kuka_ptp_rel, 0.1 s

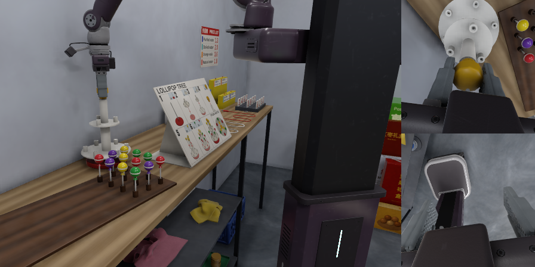R joints 13 25 12 132 0 11 -13, 329 -248 323, 0 0 -100, 0 -100 0, 94. L joints 65 47 29 67 1 37 -147, 263 612 247, 1 -1 -100, -99 -15 0, 37. Torso joints 981. Base. Camera -768 512 401, 93 -22 -28, -22 -98 3

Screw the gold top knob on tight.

L: GRIP(50.8)
